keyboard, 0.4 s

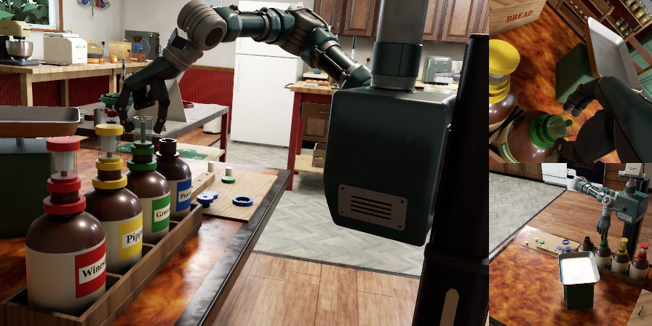R -185 168 868, 1 100 1, -100 1 9, 39, tips 15 20 124, 24 74 125, 7 74 125, -10 41 60, -22 41 54. Base. Camera 1202, 2 25 97, 100 -7 0

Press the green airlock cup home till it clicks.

> r17 index 0 -1 0 ring 0 0 4 little 1 -1 4
